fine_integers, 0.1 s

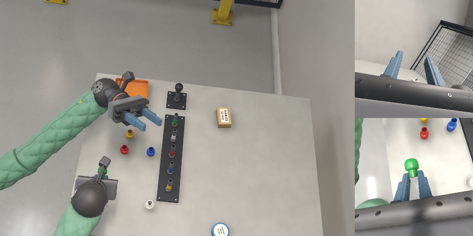R 798 216 100, 8 61 -79, 99 -14 0, 17. L 935 292 293, 59 -73 36, -81 -48 35, 46. Camera 858 -326 1350, 12 51 -85, 99 -7 10
79761,21645,9958,-19848,-17183,-6760,1707,93502,29185,29324,13344,-3453,16029,4563

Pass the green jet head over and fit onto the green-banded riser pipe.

83597,22527,14319,-18555,-17725,-6980,0,93489,29177,29349,13345,-3456,16031,4563
